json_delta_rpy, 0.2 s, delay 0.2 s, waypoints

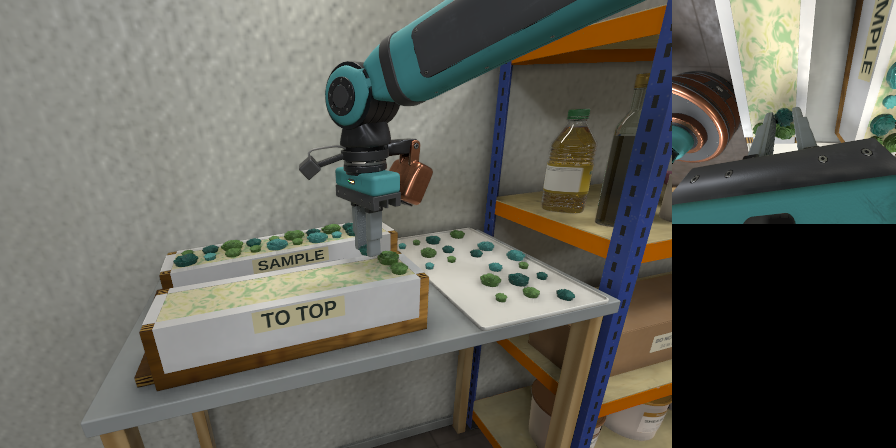R 647 358 129, 0 0 -100, 97 25 -1, 25. Camera 184 507 334, 92 -20 -33, -23 -97 -5

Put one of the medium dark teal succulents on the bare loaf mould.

{"arm": {"position": {"x": 0.4, "y": -0.8, "z": -12.9}, "rotation": {"roll": 0.4, "pitch": 0.0, "yaw": 0.7}, "grip": 0.21}}
